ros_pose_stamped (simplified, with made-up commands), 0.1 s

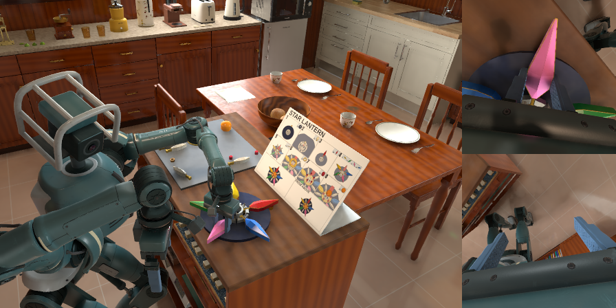R 330 -349 280, 0 0 -100, 0 -100 0, 110. L 448 25 26, 0 0 -100, -85 52 0, 37. Base. Camera 470 -877 911, 0 83 -55, 100 1 2
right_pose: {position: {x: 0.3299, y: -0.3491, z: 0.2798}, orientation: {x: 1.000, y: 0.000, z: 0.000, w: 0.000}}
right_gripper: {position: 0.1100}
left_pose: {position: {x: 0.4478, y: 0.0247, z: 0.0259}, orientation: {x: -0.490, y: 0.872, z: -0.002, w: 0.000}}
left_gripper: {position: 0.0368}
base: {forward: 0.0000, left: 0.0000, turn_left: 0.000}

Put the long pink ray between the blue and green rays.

right_pose: {position: {x: 0.3301, y: -0.3491, z: 0.2797}, orientation: {x: 1.000, y: 0.000, z: 0.000, w: 0.000}}
left_pose: {position: {x: 0.4473, y: 0.0246, z: 0.0251}, orientation: {x: -0.491, y: 0.871, z: -0.002, w: -0.001}}
left_gripper: {position: 0.0000}
